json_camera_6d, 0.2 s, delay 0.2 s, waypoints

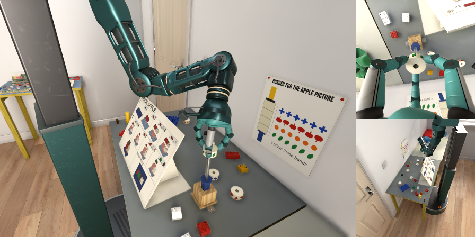R 99 90 540, -2 88 47, 31 -44 84, 41, tips 0 -28 152, 25 15 152, -25 14 152. Base. Camera 1304, 2 -88 -47
{"arm": {"position": [0.099, 0.090, 0.540], "rotation": [-0.950, -0.164, 0.266, 0.312, -0.439, 0.843], "gripper": 0.041, "thumb": [0.000, -0.028, 0.152], "index": [0.025, 0.015, 0.152], "middle": [-0.025, 0.014, 0.152]}, "base": [0.000, 0.000, 0.000]}

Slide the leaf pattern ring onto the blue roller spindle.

{"arm": {"position": [0.100, 0.105, 0.549], "rotation": [-0.965, -0.140, 0.222, 0.262, -0.447, 0.855], "gripper": 0.026, "thumb": [0.000, -0.012, 0.145], "index": [0.004, 0.003, 0.142], "middle": [-0.004, 0.003, 0.142]}, "base": [0.000, 0.000, 0.000]}
